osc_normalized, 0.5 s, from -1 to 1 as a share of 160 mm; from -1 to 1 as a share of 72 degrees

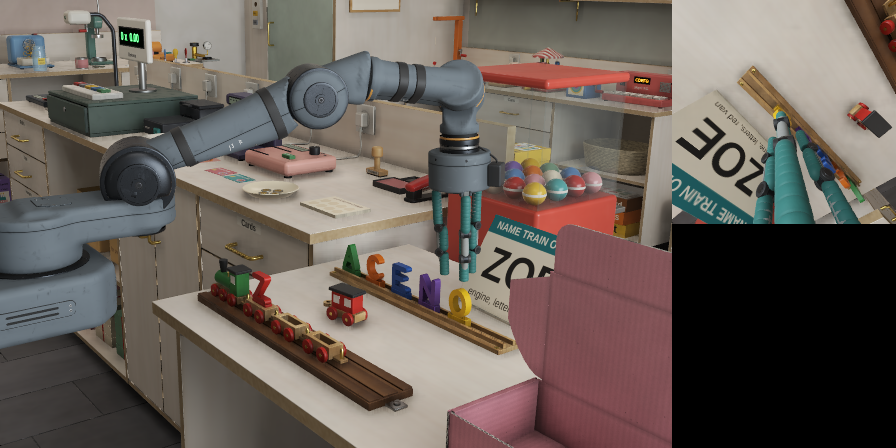R 693 -206 109, 2 -5 -100, -100 -1 -2, 37. Base. Camera -259 -1178 572, 56 78 -28, 81 -58 1

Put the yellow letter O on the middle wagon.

[-0.006, -0.006, -0.354, 0.005, -0.003, 0.000, 0.42, 0.000, 0.000, 0.000]
